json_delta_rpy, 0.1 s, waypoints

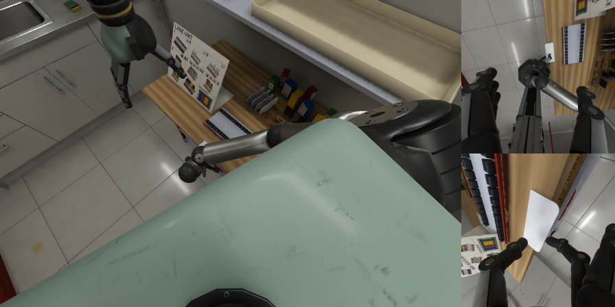R 457 -100 38, 47 -42 -77, -47 62 -62, 30, tips 0 -27 145, 23 102 129, 0 21 147, -23 103 129. L 484 -39 503, 0 0 -100, 0 -100 0, 126, tips 0 76 145, 23 -74 147, 0 -74 147, -23 -74 147. Base. Head -31 66. Camera 106 -32 820, 35 -21 -91, -52 -86 0

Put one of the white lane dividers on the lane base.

{"right": {"position": {"x": -6.5, "y": 6.1, "z": -8.7}, "rotation": {"roll": -9.8, "pitch": -5.8, "yaw": 8.0}, "grip": 0.17, "thumb": {"thumb_x": 0.0, "thumb_y": 2.5, "thumb_z": -0.5}, "index": {"index_x": 0.0, "index_y": -0.8, "index_z": 0.5}, "middle": {"middle_x": 0.0, "middle_y": -5.0, "middle_z": -1.0}, "ring": {"ring_x": 0.0, "ring_y": 0.0, "ring_z": -0.1}}, "left": {"position": {"x": -0.2, "y": 0.0, "z": 0.1}, "rotation": {"roll": -0.1, "pitch": -0.1, "yaw": 0.0}}, "base": {"forward": 0.0, "left": -0.1, "turn_left": 0.0}, "head": {"pan": 0.1, "tilt": -0.6}}
